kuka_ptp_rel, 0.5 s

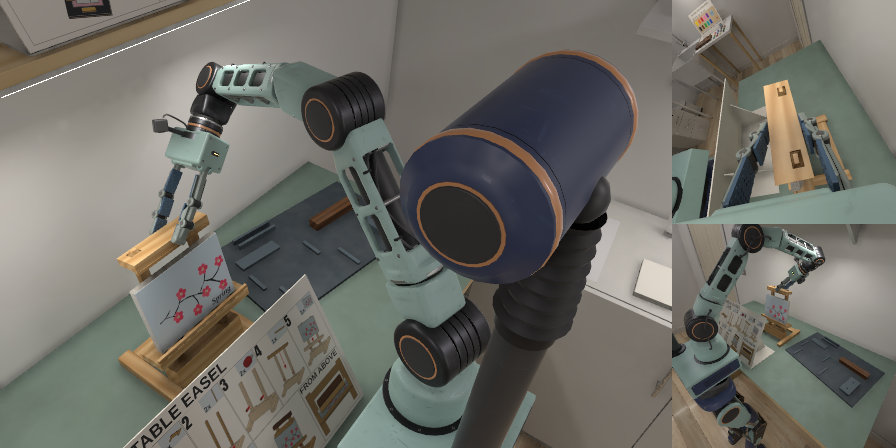R joints 14 36 1 76 41 93 74, 546 61 332, -16 72 -67, 98 1 -22, 49. Torso joints 434. Base. Camera -108 512 1003, 41 -63 -66, -82 -57 4

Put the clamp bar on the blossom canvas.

PTP_REL {A1 0.07, A2 0.23, A3 -0.02, A4 1.65, A5 -0.07, A6 -1.35, A7 -1.30}
GRIP(39.8)
